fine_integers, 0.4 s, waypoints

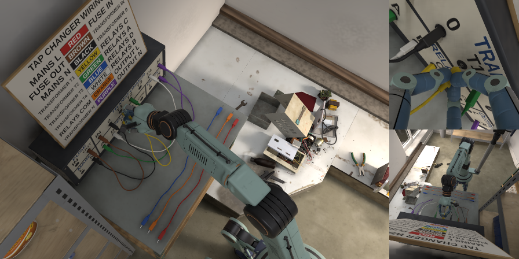R 697 -105 145, 75 0 -67, 33 -87 37, 3, tips 0 -13 145, 3 1 140, -12 6 145. Base. Camera 298 244 1246, 16 -36 -92, -84 -54 7
69658,-10510,14538,25981,6885,11629,314,0,-1251,14477,269,138,14021,-1157,630,14515,0,0,0

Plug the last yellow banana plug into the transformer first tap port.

70433,-10561,14409,26086,7135,11457,563,-100,637,13287,-906,-589,13145,983,-1058,12771,-4,-3,0
